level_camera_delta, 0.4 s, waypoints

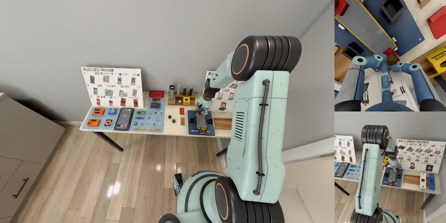R 251 691 460, 0 100 -1, -27 1 96, 17, tips 0 -17 143, -9 15 134, -12 -11 138. Base. Camera 744, 0 84 55, 100 0 0

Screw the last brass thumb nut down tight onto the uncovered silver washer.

R498492502500487500483t500505498i512490505m508510500 B500500500
